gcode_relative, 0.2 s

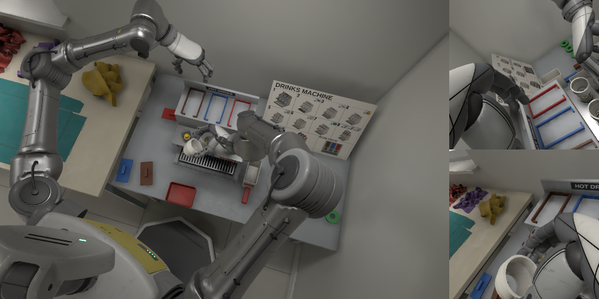R 480 54 350, -64 49 -59, 73 63 -27, 51, tips 13 16 134, 26 83 135, 7 84 135, -11 47 60. L 653 179 460, 0 0 -100, -35 94 0, 73, tips 11 -6 134, 26 -96 136, 7 -96 135, -11 -44 71. Base. Camera 258 -215 1271, 27 19 -94, 56 -83 0

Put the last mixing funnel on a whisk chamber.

T1 G91 G1 X-1.3 Y11.3 Z-8.7 A-3.6 B-4.6 C5.7 S36.5
T2 G91 G1 X-0.1 Y0.3 Z0.0
